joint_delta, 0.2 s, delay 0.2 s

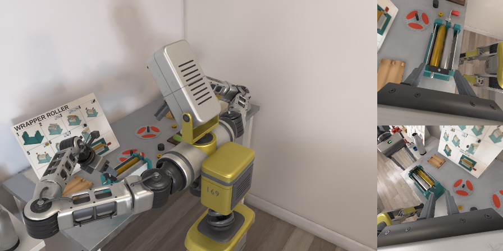R joints 75 71 -43 134 -76 72 9, 360 -148 1135, 39 59 -71, 84 -55 0, 24. L joints 101 66 -95 121 -62 64 -39, 369 145 1031, 0 -57 -82, -100 -1 1, 70. Torso joints 409. Base. Camera -452 732 1794, 51 -69 -51, -81 -59 -1

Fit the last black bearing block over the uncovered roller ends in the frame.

L541579525532478511609500 B500500500
